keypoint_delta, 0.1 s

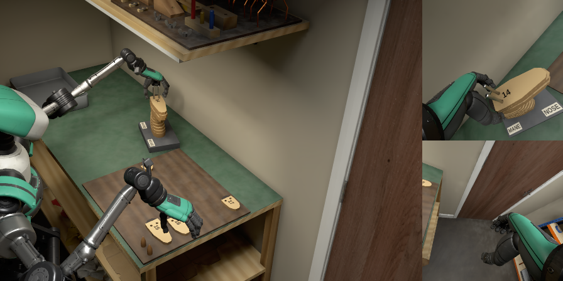R -57 970 996, 1 100 0, 100 -1 5, 61, tips 15 9 124, 21 85 126, 4 85 125, -12 86 122, -28 88 109. L -209 1038 1895, 2 100 1, -95 2 -32, 62, tips 15 -7 125, 24 -85 126, 6 -84 126, -10 -42 58, -22 -41 52. Base. Camera 1248, 2 56 83, 100 -3 0

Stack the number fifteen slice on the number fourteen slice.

R500500500496500499505500499t500499500i500500500m500500500r500500500l500500500 L506481480488501497509500506t500505500i500494500m500493500r500501505l501501505 B500500500
